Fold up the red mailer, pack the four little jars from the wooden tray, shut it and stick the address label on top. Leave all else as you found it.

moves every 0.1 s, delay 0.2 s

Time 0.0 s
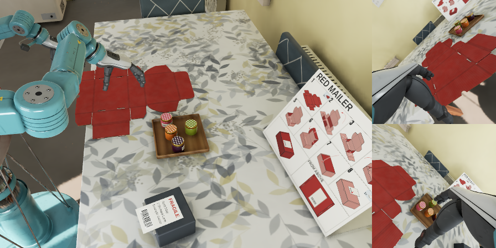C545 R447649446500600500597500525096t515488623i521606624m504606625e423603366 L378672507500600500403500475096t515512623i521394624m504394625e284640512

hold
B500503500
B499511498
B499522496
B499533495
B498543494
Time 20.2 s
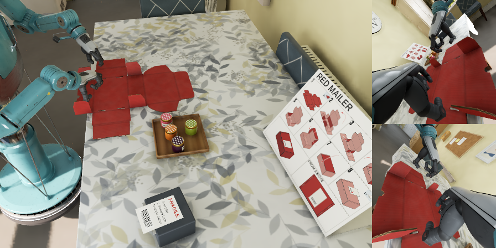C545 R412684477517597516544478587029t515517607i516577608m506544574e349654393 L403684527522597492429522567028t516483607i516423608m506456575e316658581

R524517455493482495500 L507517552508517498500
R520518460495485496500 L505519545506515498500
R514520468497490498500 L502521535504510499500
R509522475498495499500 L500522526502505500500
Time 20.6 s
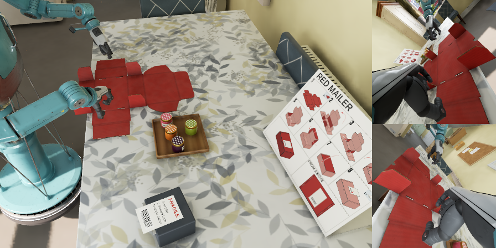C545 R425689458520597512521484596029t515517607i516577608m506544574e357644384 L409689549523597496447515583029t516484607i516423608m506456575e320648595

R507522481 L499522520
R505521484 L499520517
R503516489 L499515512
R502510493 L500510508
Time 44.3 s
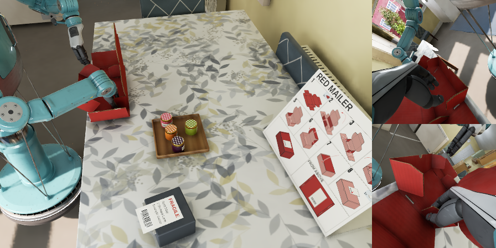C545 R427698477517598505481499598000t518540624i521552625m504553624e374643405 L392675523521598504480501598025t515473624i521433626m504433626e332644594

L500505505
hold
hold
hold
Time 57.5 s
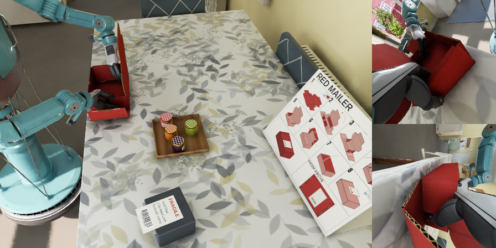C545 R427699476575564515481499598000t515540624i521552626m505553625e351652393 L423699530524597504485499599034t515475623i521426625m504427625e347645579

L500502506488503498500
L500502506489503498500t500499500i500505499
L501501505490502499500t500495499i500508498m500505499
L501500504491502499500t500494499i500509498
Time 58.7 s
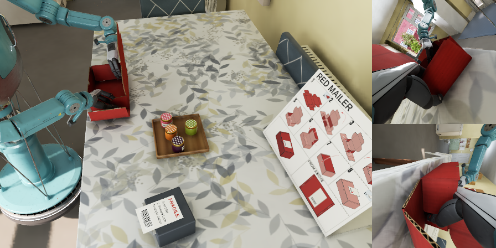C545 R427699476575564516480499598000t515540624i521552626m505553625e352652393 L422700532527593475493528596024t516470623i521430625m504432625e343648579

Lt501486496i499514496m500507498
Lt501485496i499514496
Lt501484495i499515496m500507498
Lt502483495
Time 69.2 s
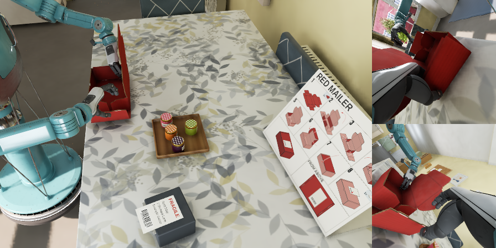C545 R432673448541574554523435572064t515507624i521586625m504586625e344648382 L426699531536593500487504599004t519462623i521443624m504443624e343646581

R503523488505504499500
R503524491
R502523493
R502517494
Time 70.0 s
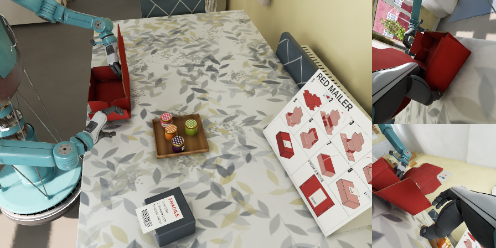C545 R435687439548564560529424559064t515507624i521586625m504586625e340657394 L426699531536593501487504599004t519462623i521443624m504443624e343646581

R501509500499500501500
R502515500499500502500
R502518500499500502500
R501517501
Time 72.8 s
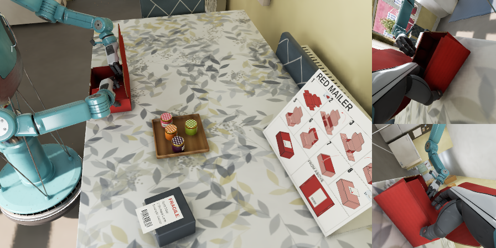C545 R430687478525583550476455586059t515508624i521584626m504582625e363650403 L426699530536593501487504599004t519462623i521443624m504443624e343647581

R502507503482506497500t500506500m500498500
R502508502486505498500t500507500i500496500m500497500
R502507500492503499500t500508499i500495499
R501504500t500506500m500497500
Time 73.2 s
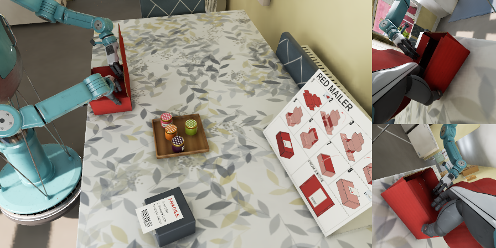C545 R431689479530593523479483596050t515515624i521580626m504579625e369646402 L426699530536593501487504599004t519462623i521443624m504443624e343647581

Ri500495500m500498500
Rt501505500i500495500m500498500
R500503500
R501507499498500502500t501508499i500494499m500498500
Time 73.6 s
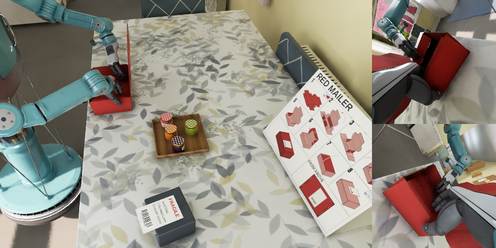C545 R431690479531593518480488597045t515517624i521578625m504575625e369646402 L426699530536593501487504599004t519462623i521443624m504443624e343647581

R501512497495500503500t501509499i500494499m500497500
R502515497494500504500t501509499i500493499
R502516497494500504500m500497500
R502515498494501503500t501506499i500494500m500497500
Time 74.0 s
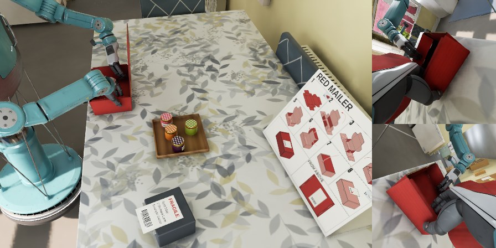C545 R431693478529595514481492598038t515521624i521575625m504573625e370646403 L426699530536593501487504599004t519462623i521443624m504443624e343647581

R502515498493502502500t501507499i500495500m500497500
R502512497493502502500t500508499i500494500m500497500 Lt506484495m500505498
R502509497493502502500t500508499i500494499m500496499
R501506498495501501500t500508498i500493499m500496499
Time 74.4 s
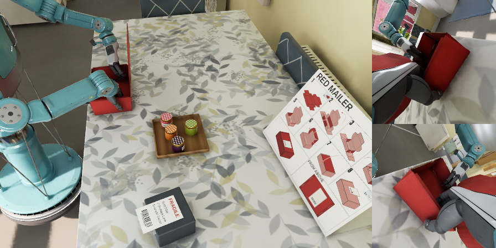C545 R432698477525597504483500599028t516526623i521570625m504569625e372645406 L426699530536593501487504599004t519462623i521443624m504443624e343647581

R501503499497501500500t501508498i500493498m500495499
R500503499497501500500t501509498i500492498
Rt501510498i500491498m500495499
R501502499499500500500t501511497
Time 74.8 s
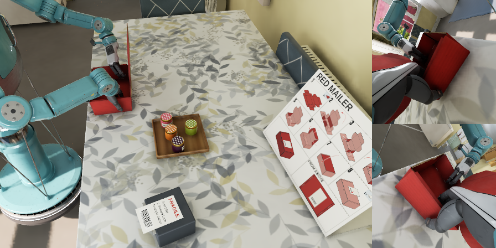C545 R432699476525597497485507599021t516530623i521566624m504566624e374644408 L426699530536593501487504599004t519462624i521443624m503443624e343647581

R501502498t501513496i500491498m500495499
R501503497505498501500t501514496i500490498m500494499
R501503496511497502500t501515495i500489497
R501503495513497503500t501516495i500488497m500494498
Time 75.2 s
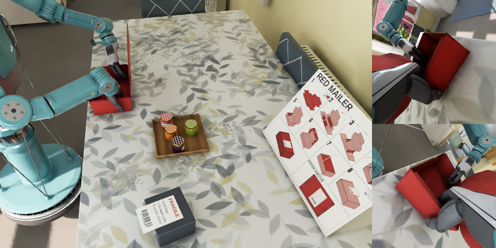C545 R432699476525597497485507599019t516531623i521565624m504565624e374644408 L426699530536593500487504599004t519462624i521443624m503443624e343647581

R501502496513497503500t501517495i499487497m500493498
R501502497513497502500i499487496m500492497
R500501497513497502500t501516495i499486496m500492497
R500501498512497502500t502517494i500486495m500492497
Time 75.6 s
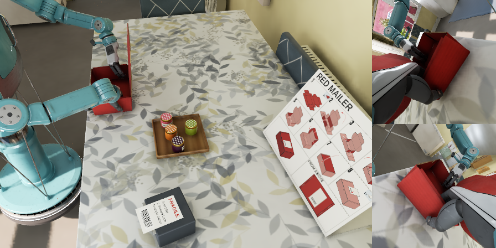C545 R432700475521597515480489597012t515535622i521562625m504563625e372645406 L426699530536593501487504599004t519462624i521443624m503443624e343647581

R501500499510497502500t502516494i500487495m501492497
R501500500507498501500t502517494
R500500501505499501500t502518493i499488495
Rt502519492i499486494m500492497
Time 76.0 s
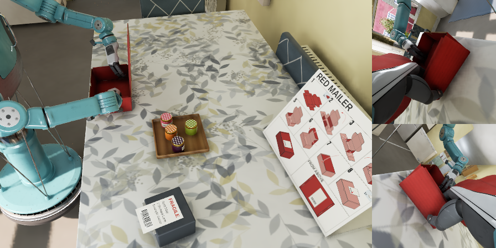C545 R432700474518594530477475594004t515539621i521558624m504558624e371647407 L426699530536593501487504599004t519462624i521443624m503443624e343647581

R500500502t503520492i499485494
hold
Rt503521491i499484494m500491496
R500500502500500498500
R499501502497502491500t503518493i500486494m500492496
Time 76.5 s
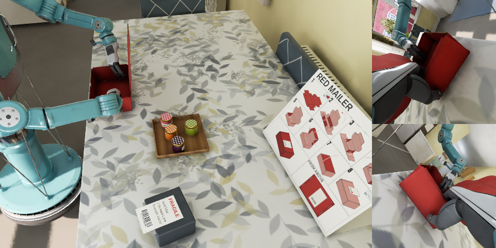C545 R432700474517593532477472593004t515539622i520558624m504558624e371647407 L426699530536593501487504599004t519462624i521443624m503443624e343647581

R497502503494503482500t502516494i501488495
R496503502495504477500t502514494i501489495m500493496
R496503502498503476500t502514495i500490496
R496504501501502478500t502513495i499491496
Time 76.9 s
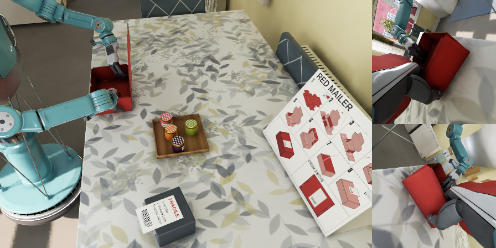C545 R432700474534591525476483595004t515539622i521557624m504558624e367648404 L426699530536593501487504599004t519462624i521443624m503443624e343647581

R496504501502501480500i499492497m501494497e478507489
R497505500503500484500i499493497
R498507500502499488500t501514495
R497511499501499491500
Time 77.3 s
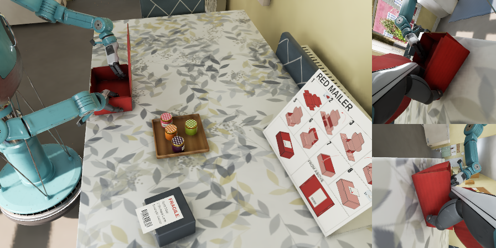C545 R432699474560576524475489596004t516537623i521557624m504557624e357652398 L426699530536593501487504599004t519462624i521443624m503443624e343646581

R497514499501499492500t499515494i500493497m500497499
R497515498501499493500
hold
hold
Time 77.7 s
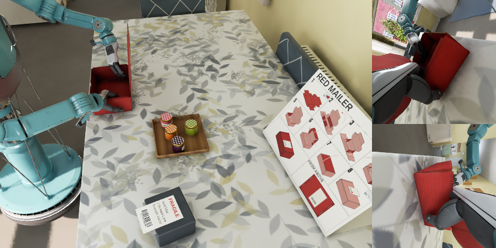C545 R432699474565572524476490597005t518537623i521556623m505557624e355653397 L425699530536593500487504599004t519462624i521443624m503443624e343646581

hold
hold
hold
hold
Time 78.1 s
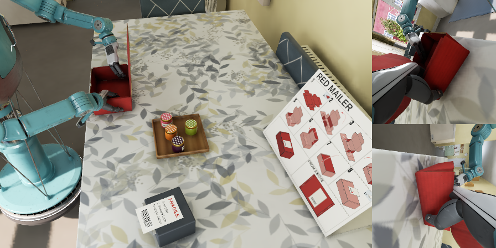C545 R433699474567571523474494596004t520537623i521556623m504557624e355653397 L425699530536593500487504599004t519462624i521443624m503443624e343646581

R496510499504500502500
R497506499503500508500
R499504500502500514500
R501501501497499517500t501515495i499491497m500495498
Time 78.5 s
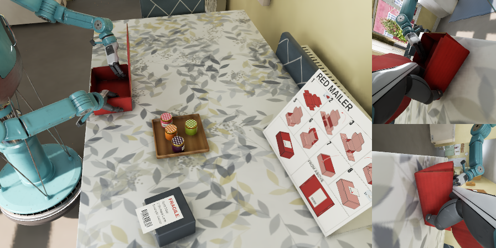C545 R432699474563575521476492597004t518538622i521557623m504557624e356652397 L426699530536593500487504599004t519462624i521443624m503443624e343646581

R502501502495500519500
R502502502495501518500
R502502502495501515500
R501503501495501512500t503515495
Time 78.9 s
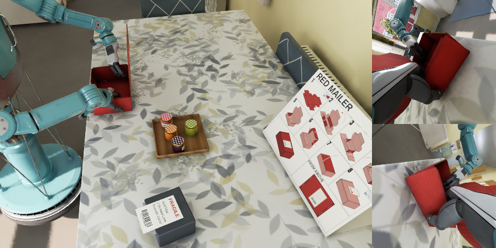C545 R432700474542589517479491597004t516538623i521557624m504558624e363649400 L426699530536593501487504599004t519462624i521443624m503443624e343646581

R501503501497500507500
hold
hold
Rt504515494 L497506500496502492500
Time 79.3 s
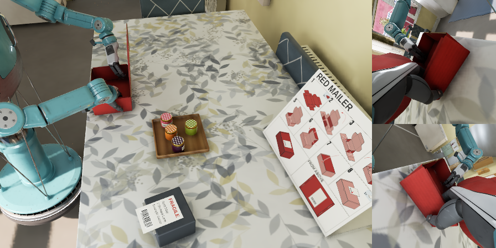C545 R432700474530595512481494598004t516538623i521557624m504557624e369647404 L426699530536593501487504599004t519462624i521443624m503443624e343646581

L495505499492504482500t506484493m501504498
L495505499494503479500
L496505498498502481500
L496506498501501482500t505485494i499508497
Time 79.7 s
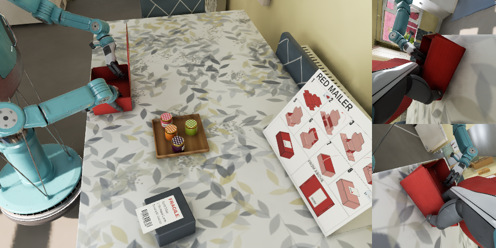C545 R432700474530595512481494598004t516538623i521557624m504557624e369647404 L425699530551586493492513599004t520462624i521443624m503443624e338649583

L496506498502501484500
L497507498502500488500
L496511498502500491500i500507498
L496514498502501491500t494485494i501507497m500503499
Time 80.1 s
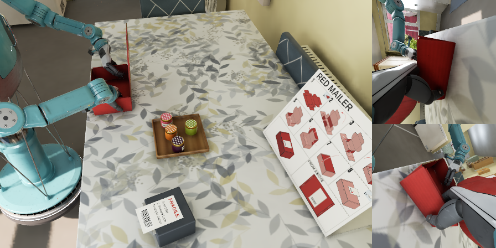C545 R432700474530595512481494598004t516538623i521557624m504557624e369647404 L425699530569572493496514599004t523463623i520443624m504443624e329653584

Rt505516494m500496499 L495517498503502492500
L495518498503502493500
hold
hold
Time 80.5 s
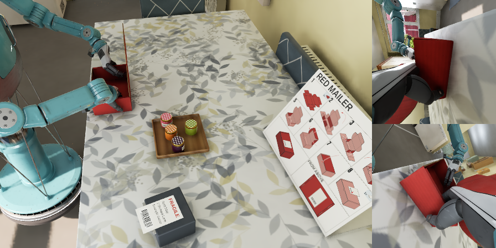C545 R432700474530595512481494598004t516538623i521557624m504557624e369647404 L426698530573568494495514599005t523463623i521444624m504443624e327653583

hold
Rt505517493i500490496m500495498 L495514497499499500500t495482494i499508497
L495510496498497507500t495480492i499510496m501504498
Rt506518492i500489495 L497507495498497512500
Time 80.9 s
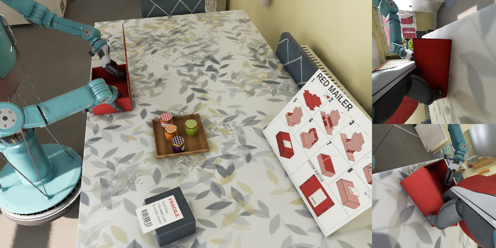C545 R432700474530595512481494598004t516538623i521557624m504558624e369647404 L426698530573568495498509600004t523463623i521443624m504443624e328653583

R500503501 L502503497500500515500
R504503505501501501500 L506503502499500519500t502480492m500505498
R508503511 L511503508499500518500t503480492
R515503519 L518504516499500515500
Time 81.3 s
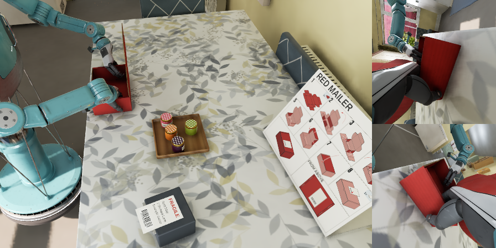C545 R433700474530595511481494598004t517538623i522557624m504557624e369647404 L425699530555583496491511599004t516462623i521443624m505443624e333651583

R518503525 L521504521499500513500
R517503523 L518503519500500508500
R512503518 L512503514
R506503511 L506503508
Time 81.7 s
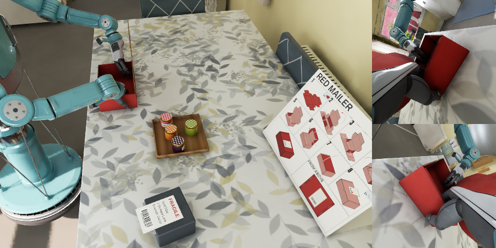C545 R439700481529595511481494598004t518537623i522556623m504557624e374645412 L432699537538593494489511599004t516462623i521443624m504443624e345646580

Lt504480492i499511496
R500503504
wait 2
B499495504
Lt505480491 B498486510
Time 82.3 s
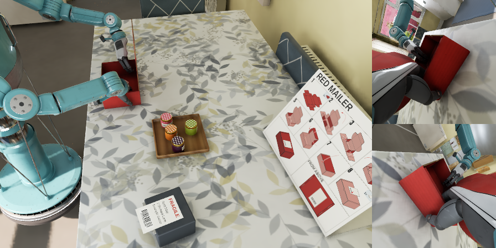C545 R441700484529595511481494598004t518537623i522556623m504557624e377644417 L434699540537593494489510599004t517462623i521443624m504443624e349643579

B498476517
B497467524
B496458530
B495451535
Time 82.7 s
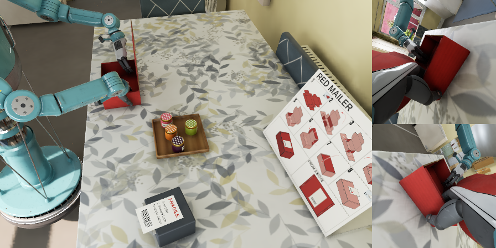C545 R441700483529595512479494597004t518538622i522556623m504557624e379644414 L433699539537593496486510598004t517462623i521444624m504443624e346643575

Lt506479492m500503499 B495445540
B495440544
B495436546
L500504497 B495434547
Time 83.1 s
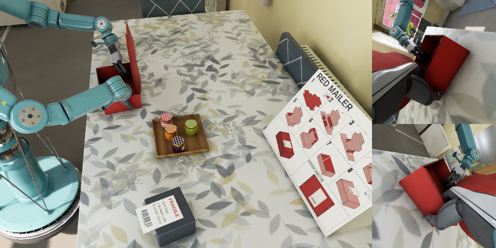C545 R443700477528595515468494595004t518538622i522556623m504557624e388644402 L428699532537593500475510596004t517462623i521444624m504443624e338643558

B495434548
R499503501500500501500 Lt507479491 B495435548
B495437546
B495440543
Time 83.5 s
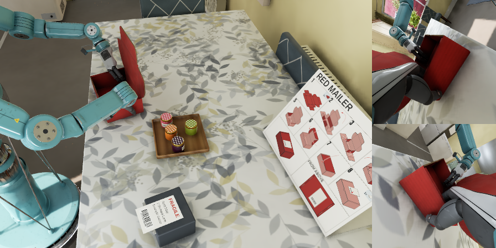C545 R446700469525595519455494589004t518538622i522556623m504557624e403644387 L424699521537593505462510592004t517463623i521444624m504443624e331643534

B495445540
B496452535
B497460530
R499503502 B497468524
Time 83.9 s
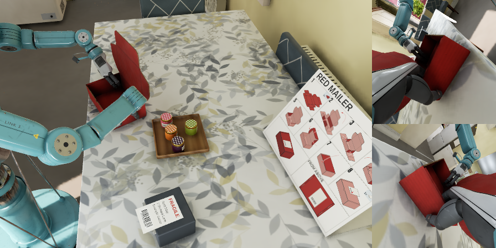C545 R450700462522595522443494582004t518538622i522556623m504557624e418644375 L421699511536593510449510586004t518462623i521444624m504443624e327643511

B497477517
B498487509
Lt508479491
hold
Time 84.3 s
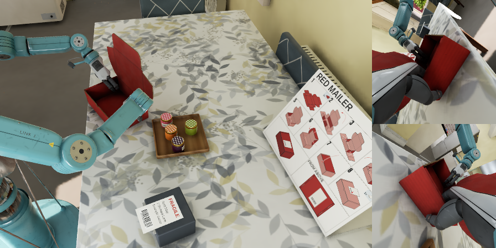C545 R452700459520595524437494577004t518538622i522556623m504557624e427644369 L419699505535593513443510582004t518462623i521444624m504443624e326643498

L500504498499500501500
hold
Rt506519492i498490496
hold
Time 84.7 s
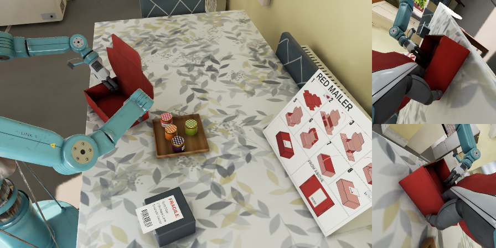C545 R452700459520595524437494577004t518537622i522556623m504557624e428644369 L419699504535593513443510581004t518462623i521443624m504443624e326643498

hold
Rt504513496i500493498m501497499 Lt505486495i500507497m500502499
Rt501503499i501498499m500499500 Lt501497499i500502499m500501500
Rt500499500i501501500m500501500 Lt500501500i500499500m500499500
Rt500499500i500502500m499502500 Lt500501500i500498500m500498500
Rt500499500i500503500m500503500 Lt501501500i500497500m500497500
Rt501499500i500503500m500503500 Lt501501499i500497500m500497500
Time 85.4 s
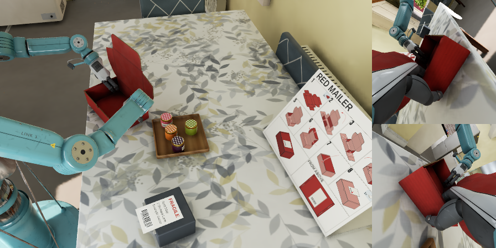C545 R452700459520595524437494577007t517535623i521557623m504557624e428644369 L419700504535593513443510581007t518465624i521443624m504443624e326643497

Rt500493500i500508501m500508501 Lt500507500i500493501m500493501
Rt499491501i500508502m500509501 Lt499511500i500492501m500491501
Rt498491501i500507502 Lt498510501i500493501
Rt498495501i500504501 Lt498505500i500495500
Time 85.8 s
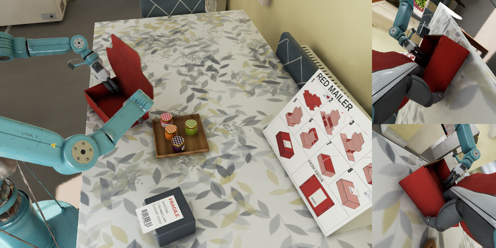C545 R452700459520595524437494577017t517531623i521563624m504563625e428644369 L419700504534593512443510581017t518469624i521437625m504437625e326643497

Lt498501500
Ri500502500m500501500 Lm500499500
R500498500500499501500 L499498500
R499492500500498503500 L498492501498499502500
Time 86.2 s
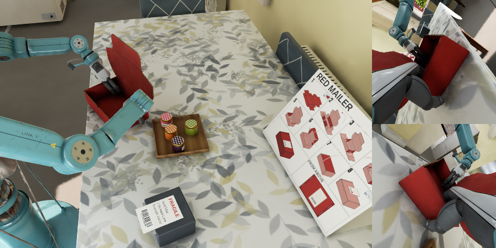C545 R452700459520595524437493577029t515524624i521568626m504569625e428644369 L419700504534593512443510581030t516476624i521431625m504431625e326643497

R498484500501498505500 L496484501498499503500
R496474498 L494473498499499502500
R494466496 L492466495
R493461494 L491462494
